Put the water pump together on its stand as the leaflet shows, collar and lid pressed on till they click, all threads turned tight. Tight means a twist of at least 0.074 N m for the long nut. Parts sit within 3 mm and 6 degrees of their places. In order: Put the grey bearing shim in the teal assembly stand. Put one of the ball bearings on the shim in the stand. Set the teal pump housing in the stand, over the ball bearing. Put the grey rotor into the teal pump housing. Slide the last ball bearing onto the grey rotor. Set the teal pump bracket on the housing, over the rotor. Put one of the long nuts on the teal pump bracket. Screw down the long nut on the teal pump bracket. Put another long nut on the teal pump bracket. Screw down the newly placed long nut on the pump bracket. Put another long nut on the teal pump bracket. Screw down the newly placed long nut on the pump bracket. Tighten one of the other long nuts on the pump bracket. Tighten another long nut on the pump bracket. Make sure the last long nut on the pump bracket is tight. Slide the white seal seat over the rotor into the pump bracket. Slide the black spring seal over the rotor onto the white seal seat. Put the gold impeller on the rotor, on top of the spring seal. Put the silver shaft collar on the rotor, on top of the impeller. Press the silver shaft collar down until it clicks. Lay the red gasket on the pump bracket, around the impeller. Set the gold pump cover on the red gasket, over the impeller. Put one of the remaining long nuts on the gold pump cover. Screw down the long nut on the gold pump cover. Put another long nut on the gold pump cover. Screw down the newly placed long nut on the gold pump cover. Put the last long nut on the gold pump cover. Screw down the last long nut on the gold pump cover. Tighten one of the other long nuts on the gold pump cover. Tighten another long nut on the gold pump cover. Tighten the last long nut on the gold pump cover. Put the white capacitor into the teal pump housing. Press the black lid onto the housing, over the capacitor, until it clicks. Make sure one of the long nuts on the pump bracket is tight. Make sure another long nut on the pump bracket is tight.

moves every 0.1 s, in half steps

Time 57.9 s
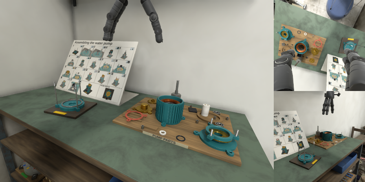C517 R495488371500600500402500522152t500408677i515590678m485590678e521388264

R497496497
hold
R498498499
hold
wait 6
B504498500
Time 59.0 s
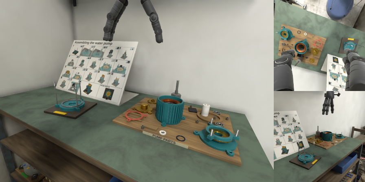C517 R495488371500600500402500522152t500408677i515590678m485590678e521388264

B515495500
B527491500
B534488501
B533487501
B526490500
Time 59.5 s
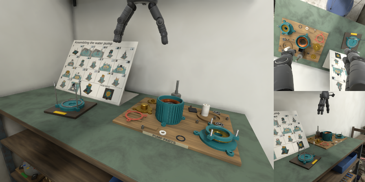C517 R503489385500600500402500522152t500408677i515590678m485590678e529389277

B514495500
hold
hold
hold
hold
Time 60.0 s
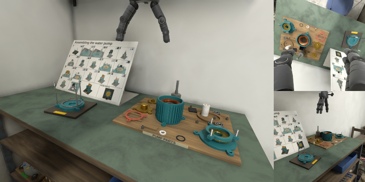C517 R504487386500600500402500522152t500408677i515590678m485590678e531388280

hold
hold
hold
R495496496
hold
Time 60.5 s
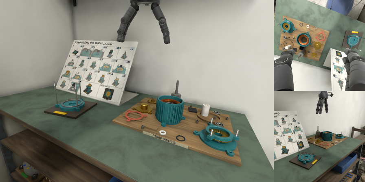C517 R504488387500600500402500522152t500408677i515590678m485590678e531388280

hold
Re505500504
hold
Re509496505
R499498498e510496507
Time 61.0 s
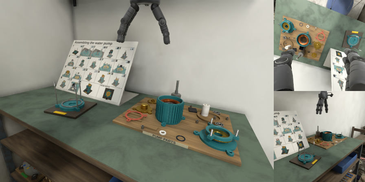C517 R504488387500600500402500522152t500408677i515590678m485590678e532388280

Re510492507
Re510492507
Re510490507
Re512490508
Re514490508
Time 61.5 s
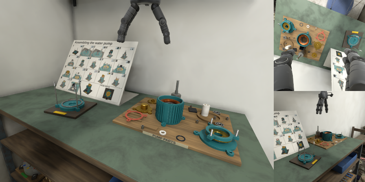C517 R504488387500600500402500522152t500408677i515590678m485590678e534384282

R497498497e514488508
R497498497e514486508
Re514484510
Re514484510
Re514484510
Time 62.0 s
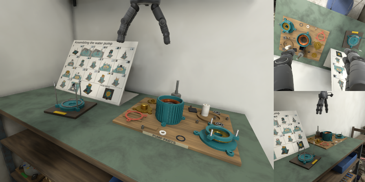C517 R504488387500600500402500522152t500408677i515590678m485590678e537378284

Re514482510
Re513482512
Re513482512
Re513482512
Re513482512
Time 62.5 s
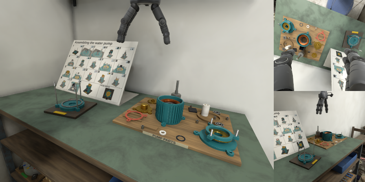C517 R504488387500600500402500522152t500408677i515590678m485590678e539372287

Re513482512
Re511482512
Re511482512
Re511482512
Re511482512
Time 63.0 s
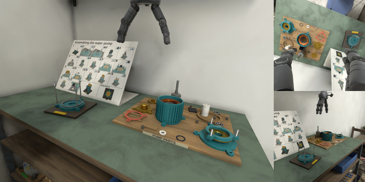C517 R504488387500600500402500522152t500408677i515590678m485590678e541365290

Re511484514
Re511482514
R497496497e509482513
Re509484513
R497496497e509484513
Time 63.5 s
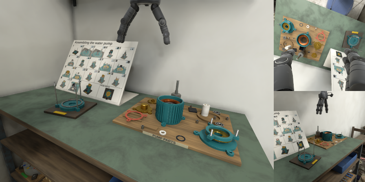C517 R504488387500600500402500522152t500408677i515590678m485590678e543359293

Re509484513
Re509484513
Re509484513
Re508484515
Re507484512
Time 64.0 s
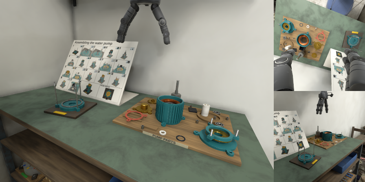C517 R504488387500600500402500522152t500408677i515590678m485590678e544353297

Re507488512
R497494497e505492510
Re506492508
Re504494507
Re504496507
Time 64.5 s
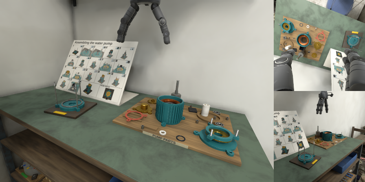C517 R504488387500600500402500522152t500408677i515590678m485590678e545349300

hold
Re503498505
hold
hold
hold
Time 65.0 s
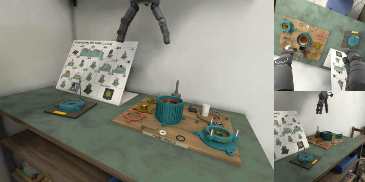C517 R504488387500600500402500522152t500408677i515590678m485590678e545348301

hold
hold
R522508482
R550520465
R574530449
R584534441
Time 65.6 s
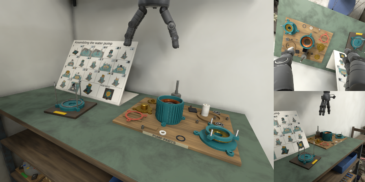C517 R514493381500600500402500522152t500408677i515590678m485590678e551351293

R587536438
R587536440
R586536442e538544434
R581536445e535546437
R569530451
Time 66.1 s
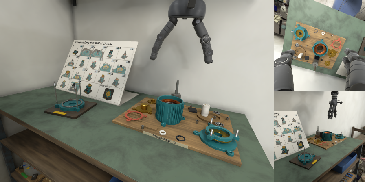C517 R538503365499600500402499521152t500408677i515590678m485590678e561361273

R551520463
R525508480
hold
hold
R496496499
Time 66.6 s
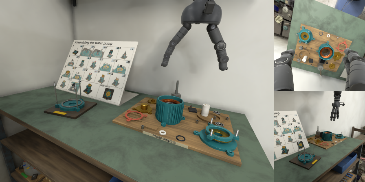C517 R546507360500600500402500522152t500408677i515590678m485590678e563364268

hold
R499496498
R497494497
R495492496
hold
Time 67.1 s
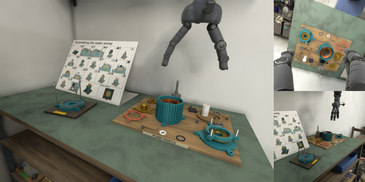C517 R546506360500600500402500522152t500408677i515590678m485590678e563364267

R496496499
hold
hold
hold
R499496498
hold
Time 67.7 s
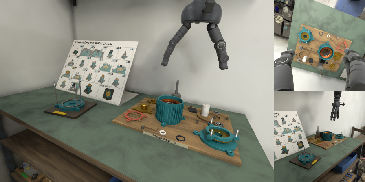C517 R546506360500600500402500522152t500408677i515590678m485590678e563364268

R501494496
R502494494
R504494493501502498500
R504494493
R507492492
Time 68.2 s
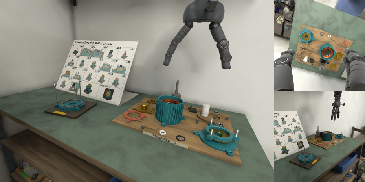C517 R547506359501600500403500522152t500408677i515590678m485590678e564364266

R509492490
R509492490501500498500e499496496
R510492488
R512490489499500498500
R512490487
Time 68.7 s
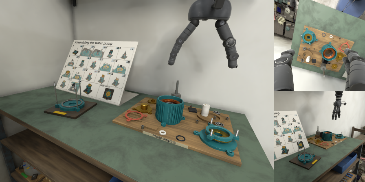C517 R551504357501600500403501522152t500408677i515590678m485590678e564364263

R513490485501502498500e501498488
R515492484e502498486
R516490482501500496500e502500486
R516490480e501498484
R518490480
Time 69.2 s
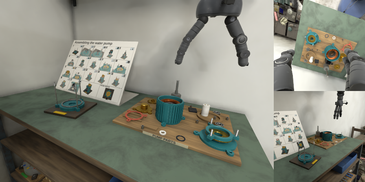C517 R556503353503600501403503523152t500408677i515590678m485590678e564362258

R518490480501502498500
R518492480e503502484
R519492478499502498500e500496485
R518492476e501498484
R518492476501500496500e502504478
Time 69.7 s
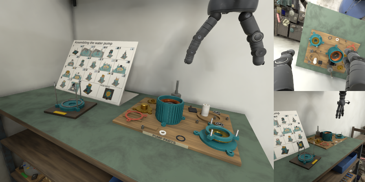C517 R562501347504600501403504524152t500408677i515590678m485590678e565362251

R518492476501500496500e502504478
R516494474e503504476
R518494474e502506478
R518494474e502506478
R516496474499502498500e504506474
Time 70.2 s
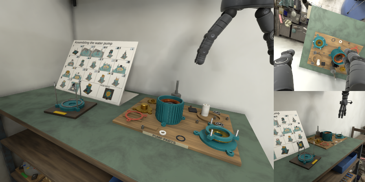C517 R567500341506600501403505524152t500408677i515590678m485590678e565363243

R514496473e504506474
R513498470e504510474
R513498470e504512474
R512500472e504514474
R510502472e504514474
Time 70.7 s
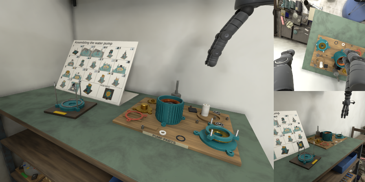C517 R572501333507600501403506525152t500408677i515590678m485590678e566365235

R510502472500498500500
R508502473
R506504473e504520474
R504506474e504522472
R503508476500498500500e505526476
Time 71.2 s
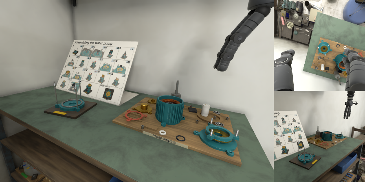C517 R575503326506600502403506524152t500408677i515590678m485590678e566368228

R503508476e505526476
R500510477499498502500e505528476
R499512477e504528478
R496512478499498502500e504530478
R493512481499496502500e504532478
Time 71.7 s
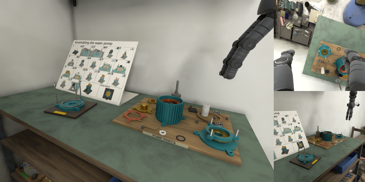C517 R576506320504600502403504523152t500408677i515590678m485590678e567373221

R492514483499496502500e504534478
R492514483499496502500e504532480
R492514485499496502500e504530480
R489516486499496502500e505534485
R486518490499496502500e505534485
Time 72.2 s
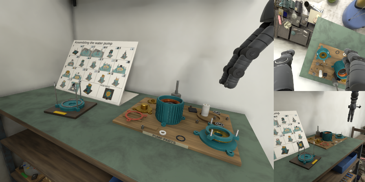C517 R574511316502600502402502519152t500408677i515590678m485590678e567381216

R486518492501494502500e503534488
R483518493501494502500e503534490
R483516495499494502500e504534493
R483516495499494502500e504534495
R482516497499494502500e504532495
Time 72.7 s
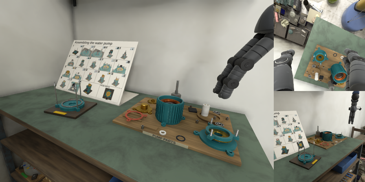C517 R570517315500600503401499513152t500408677i515590678m485590678e568388213

R479518500499492502500e504534499
R479516502501492502500e503532503
R480516503501492502500e502530499
R478516504501492502500e502530507
R478514504499492502500e503530509
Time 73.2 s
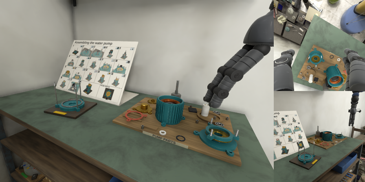C517 R565522316497600503400497506152t500408677i515590678m485590678e569396213

R477512506499490502500e503530509
R476514510501490502500e503530511
R476514510501490502500e503526509
R478510510499490502500e503522511
R476510510499490502500e504520514
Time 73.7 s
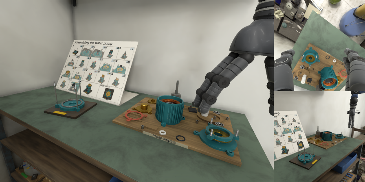C517 R560527319495600502400495496152t500408677i515590678m485590678e570403216

R476510512500490500500e502520515
R478506512502490501500e502518515
R478506512502490501500
R477506514500490500500
R477506514500490500500
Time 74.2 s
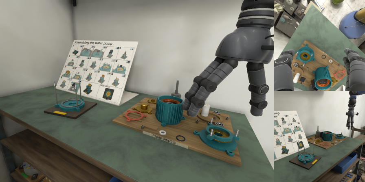C517 R554530322494600502401494487152t500408677i515590678m485590678e570408220

R479504515500490500500
R479502515500490500500
R481502515500490500500
R481502513500490500500
R481500513500490500500
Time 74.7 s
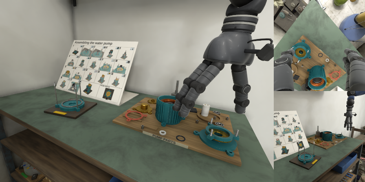C517 R550531327493600502403494477152t500408677i515590678m485590678e571413224

R481500513500490500500
R483498514501490498500e503502518
R483498514501490498500
R485498516501490498500e504494522
R486500513501490498500
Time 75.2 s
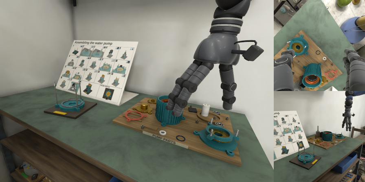C517 R546532330494600501405494469152t500408677i515590678m485590678e571415229

R488496513501490498500e504490520
R486496513501490498500e504488522
R488492513501490498500
R487490515501490498500
R487492515499490498500
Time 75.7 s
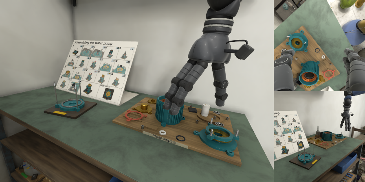C517 R544531334495600501408496461152t500408677i515590678m485590678e572413234

R488496511499492498500
R491494508501494498500e500500513
R492494506501494498500e501494511
R491492508501492498500e500496513
R491494508501492498500e500500513
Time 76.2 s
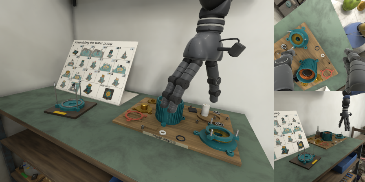C517 R542531337497600501411497454152t500408677i515590678m485590678e572413238

R494494507499494498500e501500511
R496494507499496498500e501498511
R496492507501496498500e500494513
R494494505501496498500
R494494505501496498500
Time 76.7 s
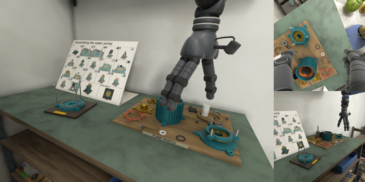C517 R541530339498600500413499450152t500408677i515590678m485590678e572412241

R495494503501496498500
R495494503501496498500
R495494503
R497494503498498499500
R497494503
